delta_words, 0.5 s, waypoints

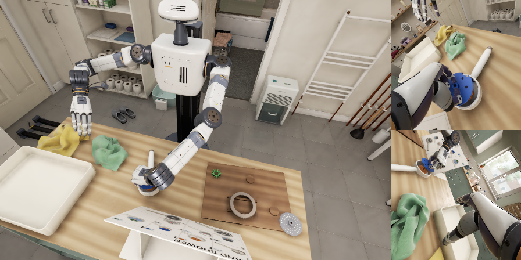R -463 652 614, -16 91 -37, 48 -26 -84, 96, tips 15 -12 123, 21 106 124, 4 106 125, -13 107 122, -28 104 102. L -176 778 429, 0 99 13, 89 6 -46, 5, tips 17 -32 106, 18 -60 109, 7 -45 65, -10 -42 58, -22 -41 53. Base. Camera 845, 3 73 69, 100 -4 0

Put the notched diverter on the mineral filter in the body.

R right 0t500500500r500500500 L right 1 down 2 near 1 tipaway 0 close 4t499499499i501504498m500501503r500501502l501501502 B500500500
